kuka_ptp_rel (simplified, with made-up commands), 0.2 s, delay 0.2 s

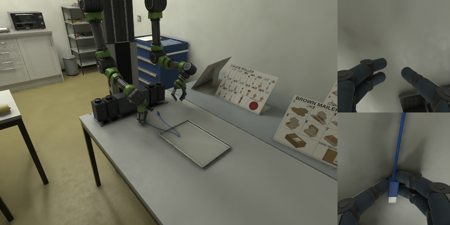R joints -11 8 70 38 -97 64, 442 -76 736, -2 2 -100, 59 -81 -3, 8, tips 0 -14 145, 12 11 146, -12 11 146. L joints 12 -3 98 38 -109 75, 420 225 822, -1 0 -100, -21 -98 0, 22, tips 0 20 145, 12 -19 147, -12 -19 147. Torso joints 689. Base. Camera 1477 -537 1479, -72 46 -51, 53 85 3

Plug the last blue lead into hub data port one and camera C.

R: PTP_REL {A1 0.57, A2 -0.99, A3 2.45, A4 0.35, A5 -0.66, A6 1.65}
R: GRIP(0.0)
L: PTP_REL {A1 -0.98, A2 -0.55, A3 0.33, A4 0.13, A5 0.79, A6 0.65}
L: GRIP(22.0)
